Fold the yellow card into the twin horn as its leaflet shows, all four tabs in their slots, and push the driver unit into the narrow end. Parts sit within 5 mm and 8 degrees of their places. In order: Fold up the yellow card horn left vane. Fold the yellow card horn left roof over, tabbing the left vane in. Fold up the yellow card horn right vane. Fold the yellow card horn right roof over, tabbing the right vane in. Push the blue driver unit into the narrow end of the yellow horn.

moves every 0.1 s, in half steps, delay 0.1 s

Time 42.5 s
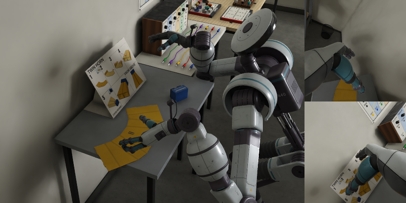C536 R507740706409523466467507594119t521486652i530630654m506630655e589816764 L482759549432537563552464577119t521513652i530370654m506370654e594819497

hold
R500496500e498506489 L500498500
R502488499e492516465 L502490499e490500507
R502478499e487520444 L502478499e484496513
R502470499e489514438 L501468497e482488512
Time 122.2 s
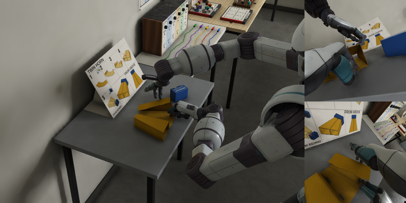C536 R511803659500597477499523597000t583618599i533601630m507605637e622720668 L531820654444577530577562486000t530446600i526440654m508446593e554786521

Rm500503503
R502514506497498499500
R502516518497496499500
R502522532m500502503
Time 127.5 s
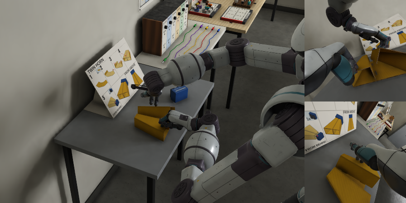C536 R503805645498599487518513598000t583618599i533600630m507604637e607724657 L518806615443576529577563488000t530446600i525438654m508446593e538783483

R497504495m500499501 Li500502499
R497502485 Li500502499
R498504475
R498504471
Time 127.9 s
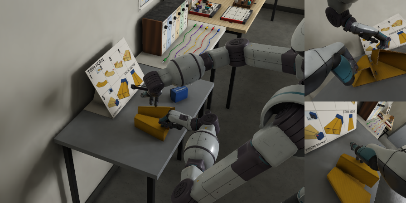C536 R503805644498599487518513598000t583618599i533600630m507604637e606724657 L518806615443576529577563488000t530446600i526439654m508446593e538783483

R497506473
R499506479m500500501
R499506487 Li500501499
R499506491
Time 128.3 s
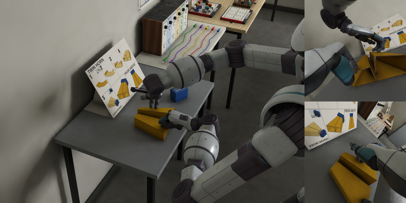C536 R503805638498599487518513598000t583618599i533600630m507604637e605725655 L518806615443576529577563488000t530446600i526439654m508446593e538783483

Li500500499
hold
hold
R497506499
R498510497m500501500e499498498 Li500499500
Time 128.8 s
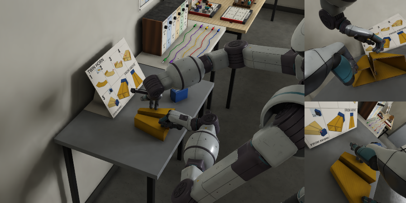C536 R503805637498599487518513598000t583618599i533600630m507604638e605725655 L518806615443576529577563488000t530446600i526439654m508446593e538783483

hold
R497508499
hold
Rm500501501 Li499499500
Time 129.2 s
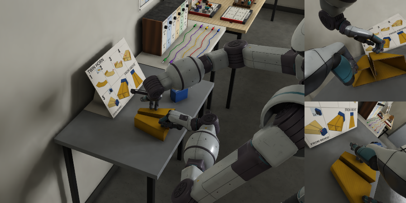C536 R503806637498599487518513598000t583618599i533600630m507604637e604725655 L518806615443576529577563488000t530446600i526439654m508446593e538783483

hold
Li499498500
hold
Rm500502501
hold
R498506501
R499508503m500502502
Li499498500
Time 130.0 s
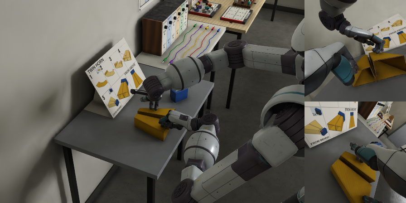C536 R503806637498599487518513598000t583618599i533600630m507605637e604725655 L518806615443576529577563488000t530446600i525438654m508446593e538783483

hold
Li499497500
Rm500501501
hold
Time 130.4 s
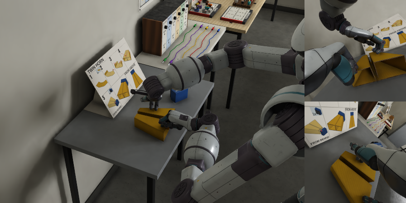C536 R503806637498599487518513598000t583618599i533600630m507605638e604725655 L518806615443576529577563488000t530446600i525438654m508446593e538783483

hold
R497508499
R498508497
R497508492
R497506492
R497506492
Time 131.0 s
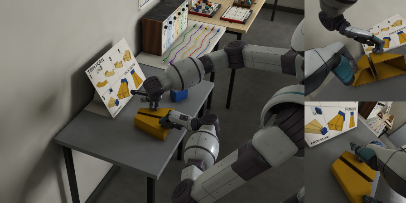C536 R503807636498599487518513598000t583618599i533600630m507606638e604725654 L518806615443576529577563488000t530446600i525438654m508446593e538783483

R498508494m499499501
R498508497 Li499497500
Rm500499500
R498512501
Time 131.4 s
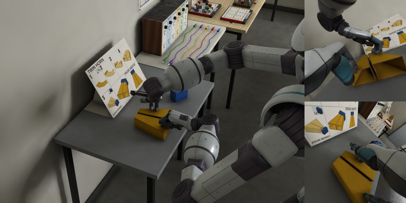C536 R502807635498599488518513598000t583618599i533600630m506606638e604726654 L518806615443576529577563488000t530446600i525438654m508446593e538783483

hold
R498512501
hold
Rm500501502
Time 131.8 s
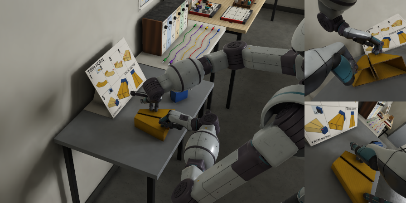C536 R503807635498599488518512598000t583618599i533600630m507605636e603726654 L518806615443576529577563488000t530446600i525438654m508446593e538783483

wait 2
R497506502m500501503
R498504504
R498504508
R498504511
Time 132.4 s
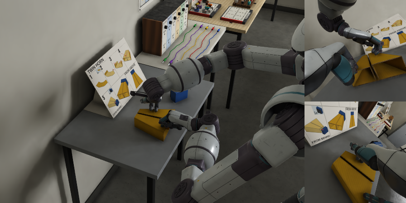C536 R503807635498599488518512598000t583618599i533600630m506604638e603726653 L518806615443576529577563488000t530446600i525437654m508446593e538783483

Rm500502501
Rm501503501 L496514500
hold
hold
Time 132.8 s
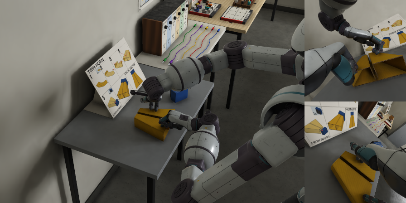C536 R503807636498599487518513598000t583618599i533600630m506605638e604726654 L518806615443576529577563488000t530446600i525437654m508446593e538783483

hold
hold
R497506499
R497508499
R497508499m500501500
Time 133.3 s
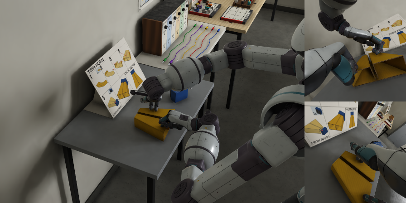C536 R502807635498599487518513598000t583618599i533600630m507606638e604726654 L518806615443576529577563488000t530446600i525437654m508446593e538783483

R498508501
R498510501
R498510501
R498512501m500500501
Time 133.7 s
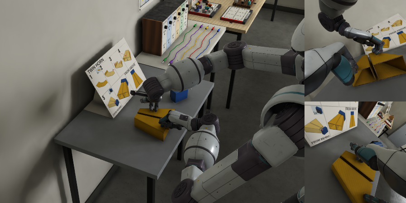C536 R502807635498599487518513598000t583618599i533600630m507606637e604726654 L518806615443576529577563488000t530446600i525437654m508446593e538783483

hold
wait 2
R497510499
R498510497m499500502
R498510497
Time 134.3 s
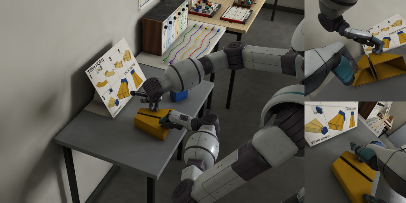C536 R502807635498599488518512598000t583618599i533600630m507606637e604726653 L518806615443576529577563488000t530446600i525437654m508446593e538783483

R498510497
R498512497
hold
Rm500498502
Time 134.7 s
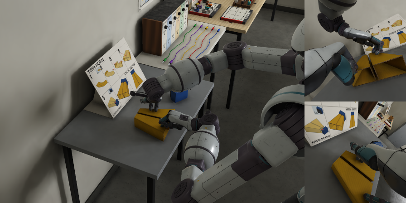C536 R502807635498599488518512598000t583618599i533600630m507607637e603726653 L518806615443576529577563488000t530446600i525437654m508446593e538783483

R499512498496500500500
hold
Rm500497502
hold
R499500498 L496502500
R499482498e504486509 L496480500
R498464501498492504500 L503464501496502498500
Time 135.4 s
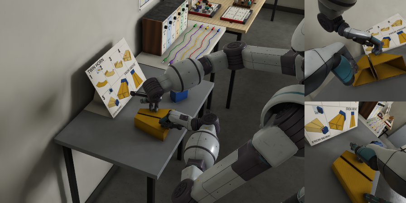C536 R502807635498599488517512598000t583618599i533600630m507605638e603726653 L518806615443577529577562487000t530446600i525437654m508446593e538783483

R502448506499476506500m500500499 L517460501495506496500i500499500
R514446515500460507500m500501499 L539474501492510495500i500501500e493490504
R525444531502446511500m500501499 L554484506491512497500e497496509
R532446549501436513500m500501499 L558494512491512497500i500501500e504500517
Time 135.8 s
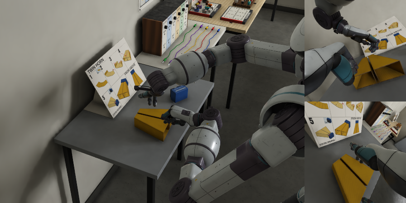C536 R503797636497599487498512599000t583618599i533600630m507604638e608720659 L523799615446579529578560481000t530446600i526440654m508446593e536782483

R539456560500434514500 L555514519491512497500e511508521
R543470567499434513500 L545532526490510495500e511508521
R547480569496434512500 L531548530490510495500
R547486572494434513500e633478554 L513550532491512497500
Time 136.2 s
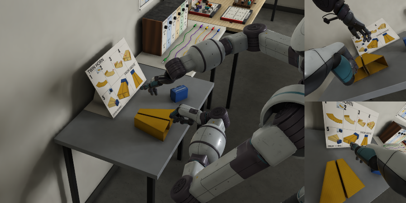C536 R511789648495599487453509588000t583618599i533600630m507605637e629712674 L533802619450582527577556471000t530445600i526440654m508446593e538782487

R547492577492434513500e628480543 L500554529491512497500
R545498573492436513500e612484533 L491548523492512495500
R540496569490440511500e591478522 L486534516492512495500
R539502563489444509500e567478516 L489524509492510495500
